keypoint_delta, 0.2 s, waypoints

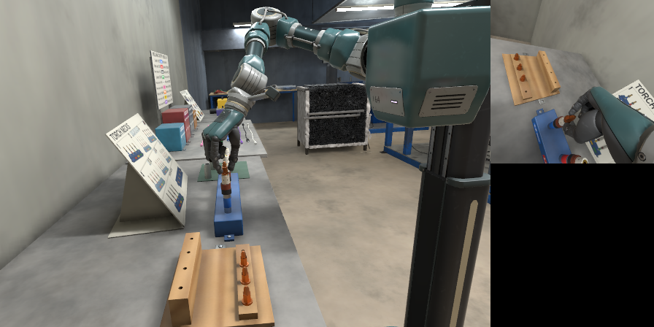R -61 215 695, 0 100 1, -76 1 -65, 8, tips 16 31 124, 15 63 125, 7 44 74, -10 40 66, -21 39 60. Base. Camera 1180, -2 29 96, 100 5 0

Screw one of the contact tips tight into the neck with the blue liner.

R498500501497501496504501502t499504500i500496500m500500500r500500500l500500499 B501500500
